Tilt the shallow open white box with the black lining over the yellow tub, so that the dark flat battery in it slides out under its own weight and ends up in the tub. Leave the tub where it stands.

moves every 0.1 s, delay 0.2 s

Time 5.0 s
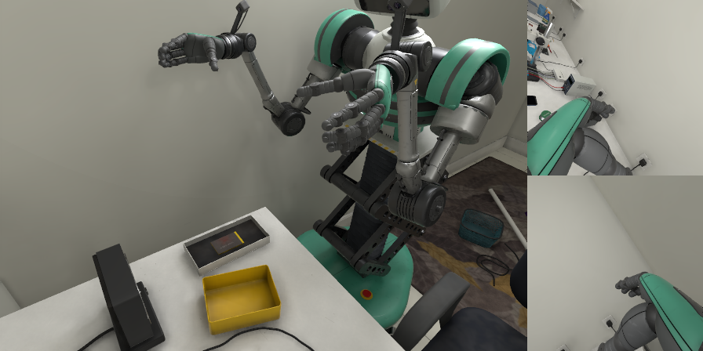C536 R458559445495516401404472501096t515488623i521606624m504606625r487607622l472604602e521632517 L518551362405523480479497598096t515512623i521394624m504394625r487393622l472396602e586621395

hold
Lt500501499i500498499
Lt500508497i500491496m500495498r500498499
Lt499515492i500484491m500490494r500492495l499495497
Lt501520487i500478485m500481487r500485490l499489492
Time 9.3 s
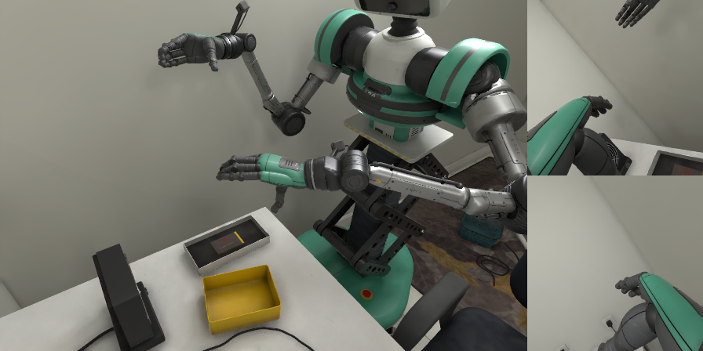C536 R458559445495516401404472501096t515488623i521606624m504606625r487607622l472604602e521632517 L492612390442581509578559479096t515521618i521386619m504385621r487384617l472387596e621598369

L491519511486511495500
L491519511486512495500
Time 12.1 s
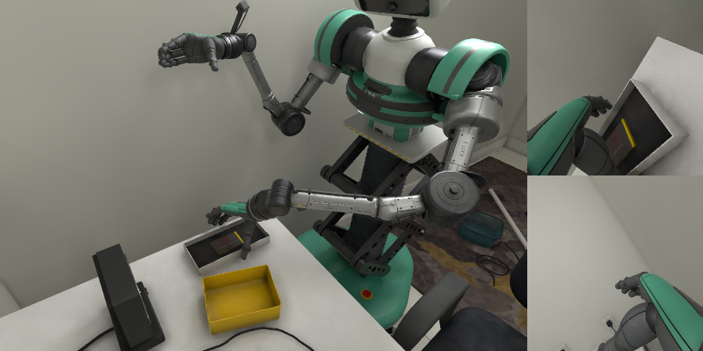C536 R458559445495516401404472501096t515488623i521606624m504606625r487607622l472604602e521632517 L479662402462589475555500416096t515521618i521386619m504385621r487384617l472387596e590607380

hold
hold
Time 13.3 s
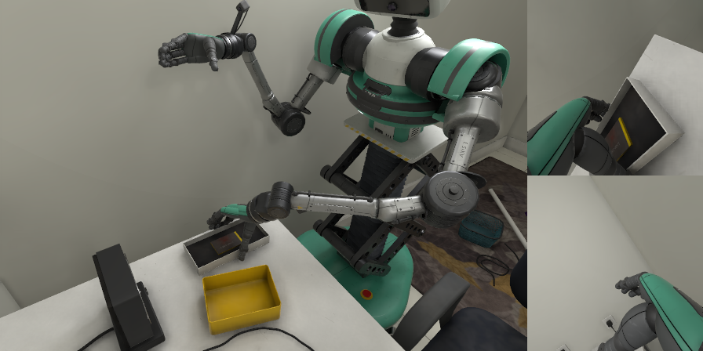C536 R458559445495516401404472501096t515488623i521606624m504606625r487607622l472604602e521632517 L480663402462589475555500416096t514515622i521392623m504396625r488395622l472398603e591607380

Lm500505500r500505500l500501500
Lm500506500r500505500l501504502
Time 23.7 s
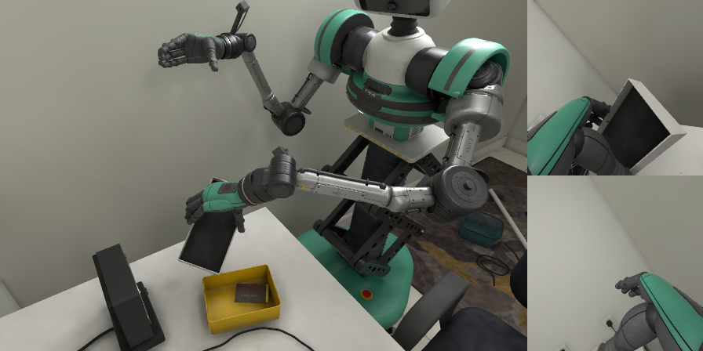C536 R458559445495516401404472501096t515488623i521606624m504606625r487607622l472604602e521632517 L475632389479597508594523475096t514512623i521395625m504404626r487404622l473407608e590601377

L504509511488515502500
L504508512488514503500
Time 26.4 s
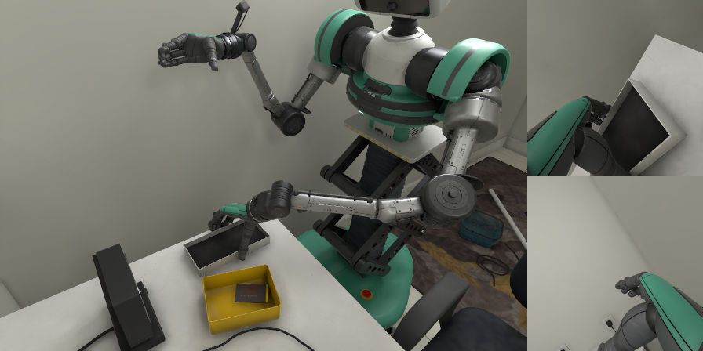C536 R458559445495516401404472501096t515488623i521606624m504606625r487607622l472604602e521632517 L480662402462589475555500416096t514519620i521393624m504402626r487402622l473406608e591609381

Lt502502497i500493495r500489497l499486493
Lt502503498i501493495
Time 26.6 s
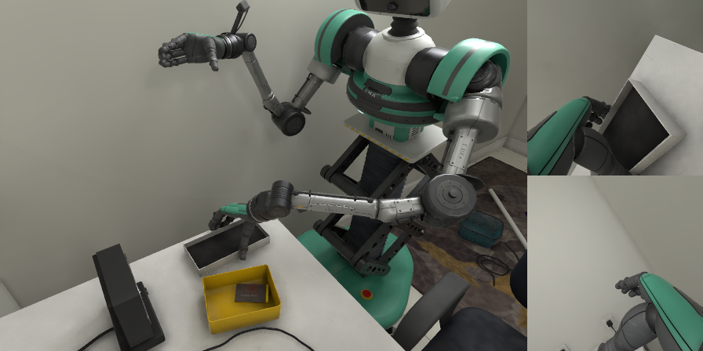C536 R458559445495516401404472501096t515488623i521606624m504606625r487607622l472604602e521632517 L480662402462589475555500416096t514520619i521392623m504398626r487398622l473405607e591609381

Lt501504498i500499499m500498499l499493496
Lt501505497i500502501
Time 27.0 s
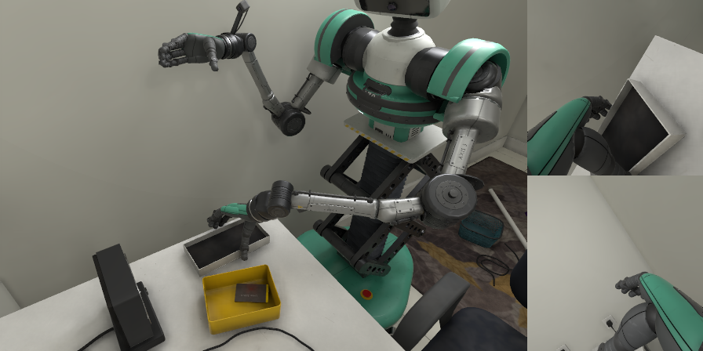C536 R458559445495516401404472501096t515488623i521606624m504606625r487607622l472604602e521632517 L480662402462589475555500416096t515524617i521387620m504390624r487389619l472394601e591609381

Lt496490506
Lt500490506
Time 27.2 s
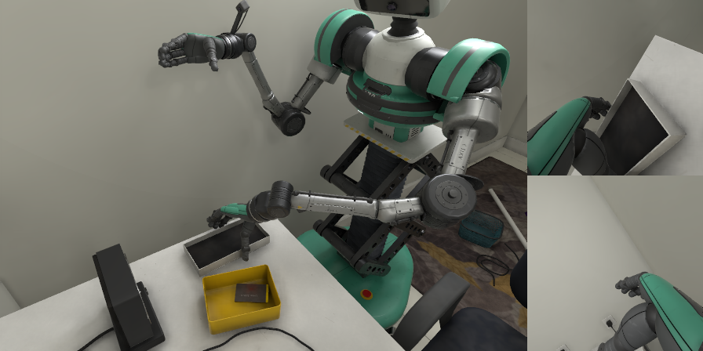C536 R458559445495516401404472501096t515488623i521606624m504606625r487607622l472604602e521632517 L480662402462589475555500416096t515527614i521389621m504390623r487389619l472393600e591609382

hold
hold
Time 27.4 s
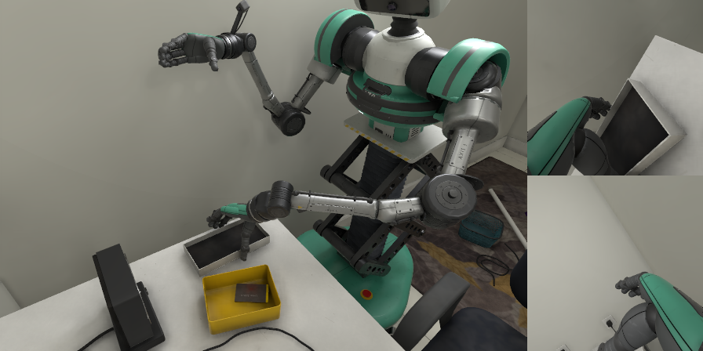C536 R458559445495516401404472501096t515488623i521606624m504606625r487607622l472604602e521632517 L480662402462589475555500416096t513520619i521389621m504390623r487389619l472393600e591609382

L500498500
L500490500
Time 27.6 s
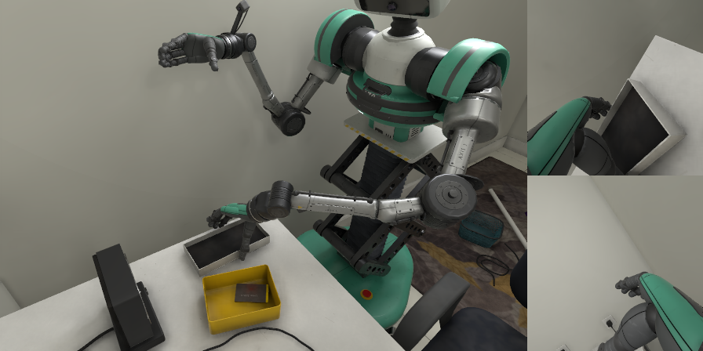C536 R458559445495516401404472501096t515488623i521606624m504606625r487607622l472604602e521632517 L480662402462589475555500416096t514517620i521389621m504390623r487389619l472393600e591609382

L501480500
L502472500
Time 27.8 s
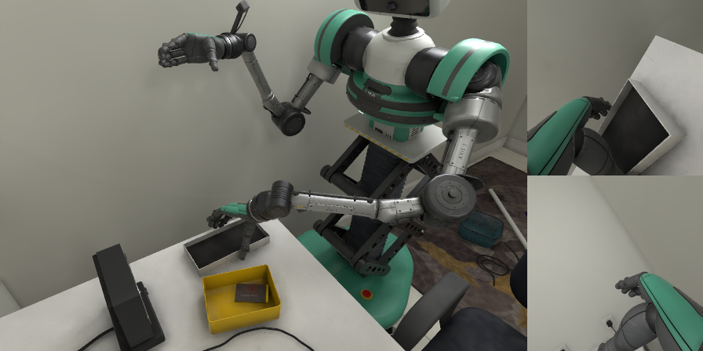C536 R458559445495516401404472501096t515488623i521606624m504606625r487607622l472604602e521632517 L480662402462589475555500416096t515517621i521390621m504390623r487389619l472393600e591609381

L503467501
L506463502
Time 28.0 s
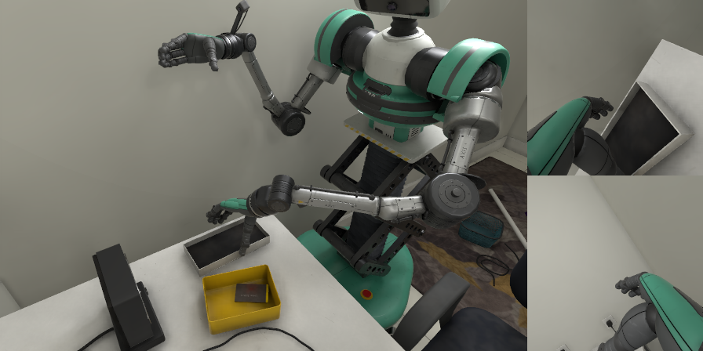C536 R458559445495516401404472501096t515488623i521606624m504606625r487607622l472604602e521632517 L480655402462589475555500416096t515516621i521390621m504390623r487389619l472393600e592607380

L511462503
L515460504
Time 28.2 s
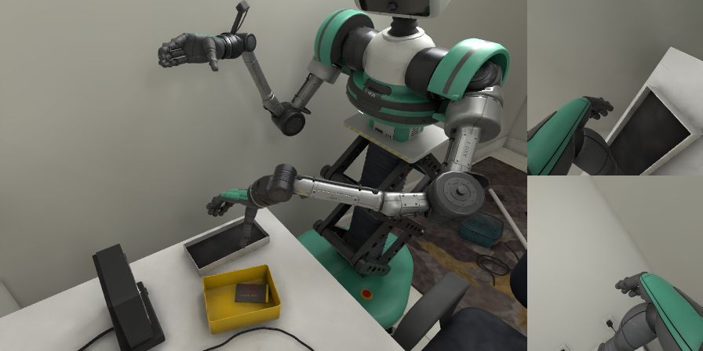C536 R458559445495516401404472501096t515488623i521606624m504606625r487607622l472604602e521632517 L480649402462589475555500416096t515516621i521390621m504390623r487389619l472393600e592606379

L518459504e510483487
L518462504
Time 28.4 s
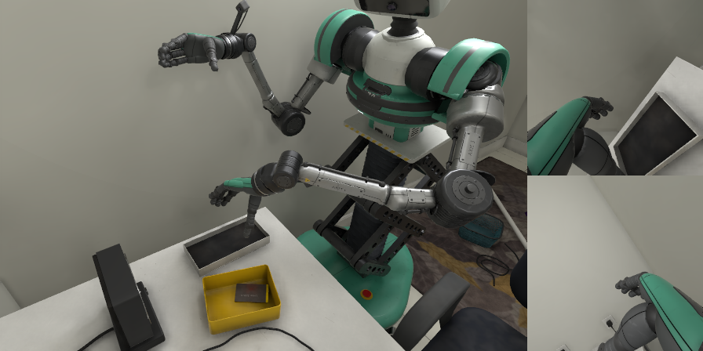C536 R458559445495516401404472501096t515488623i521606624m504606625r487607622l472604602e521632517 L483641403462589475555500416096t515516621i521390621m504390623r487389619l472393600e593603377

L516468504
L512476503
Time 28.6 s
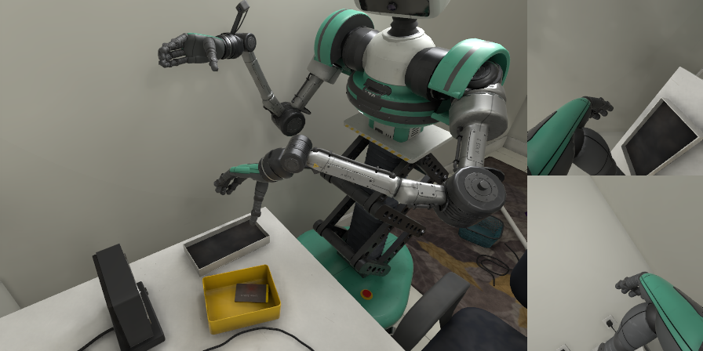C536 R458559445495516401404472501096t515488623i521606624m504606625r487607622l472604602e521632517 L487632404461589475555500416096t515516621i521390621m504390623r487389619l472393600e596600374

L508483502
L504491501
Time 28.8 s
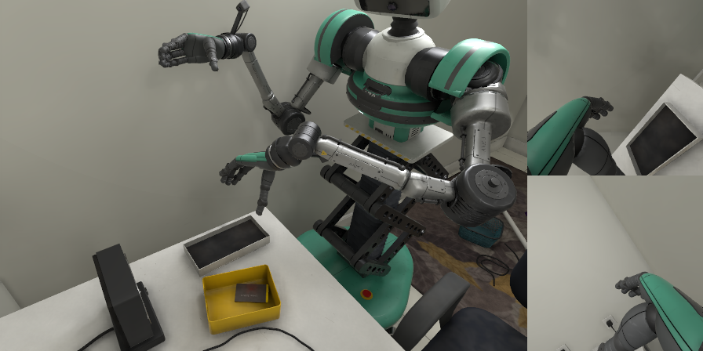C536 R458559445495516401404472501096t515488623i521606624m504606625r487607622l472604602e521632517 L490625405461589475555500416096t515516621i521390621m504390623r487389619l472393600e598597372

hold
hold
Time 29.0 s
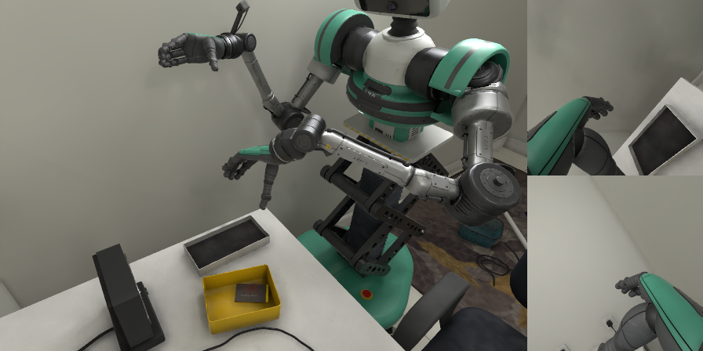C536 R458559445495516401404472501096t515488623i521606624m504606625r487607622l472604602e521632517 L492622405461589475555500416096t515516621i521390621m504390623r487389619l472393600e599596371

L500500500
hold
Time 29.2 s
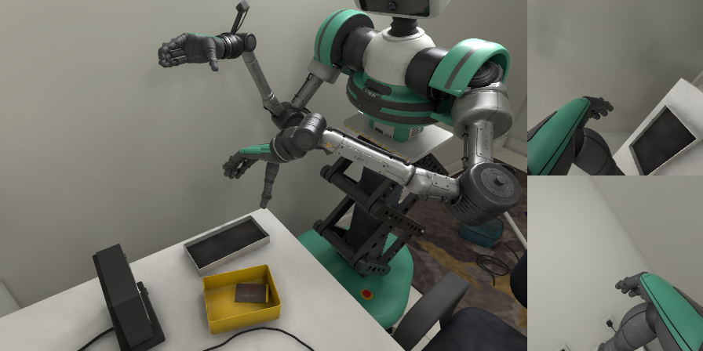C536 R458559445495516401404472501096t515488623i521606624m504606625r487607622l472604602e521632517 L492622405462589475555500416096t515516621i521390621m504390623r487389619l472393600e599596371

hold
hold
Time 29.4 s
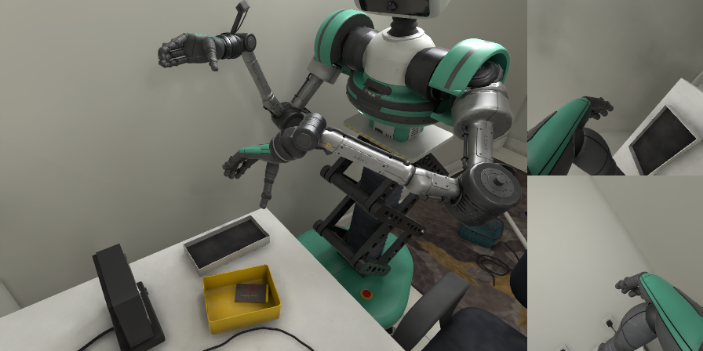C536 R458559445495516401404472501096t515488623i521606624m504606625r487607622l472604602e521632517 L492622405462589475555500416096t515516621i521390621m504390623r487389619l472393600e599596371

hold
hold
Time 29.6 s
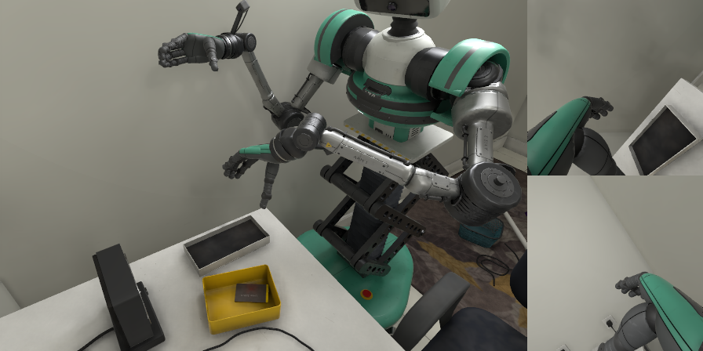C536 R458559445495516401404472501096t515488623i521606624m504606625r487607622l472604602e521632517 L492622405462589475555500416096t515516621i521390621m504390623r487389619l472393600e599596371

hold
hold
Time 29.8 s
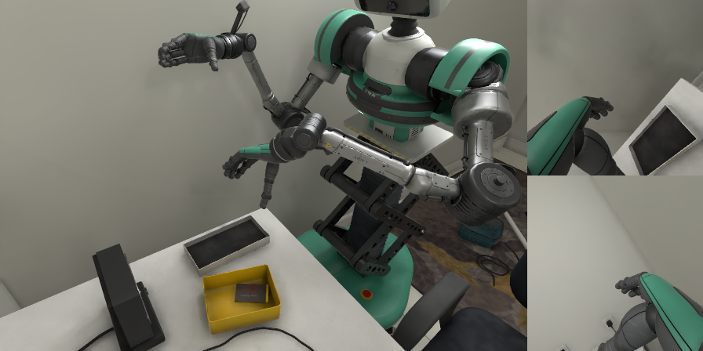C536 R458559445495516401404472501096t515488623i521606624m504606625r487607622l472604602e521632517 L492622405462589475555500416096t515516621i521390621m504390623r487389619l472393600e599596371

done
